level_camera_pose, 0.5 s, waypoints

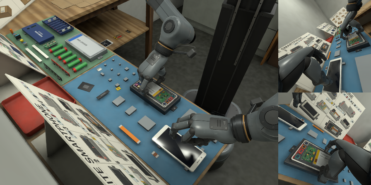R 42 577 546, 1 100 0, -80 0 -60, 28, tips 17 16 108, 27 77 109, 6 43 66, -13 41 60. L 134 530 312, -33 94 8, 91 34 -23, 60, tips 17 -8 124, 27 -84 125, 6 -85 124, -13 -41 67. Camera 604, 0 74 67, 100 1 0
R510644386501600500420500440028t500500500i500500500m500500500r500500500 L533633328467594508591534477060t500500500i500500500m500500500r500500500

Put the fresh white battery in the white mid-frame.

R510644386501600500420500440031t500498501i500502501 Lt500501500
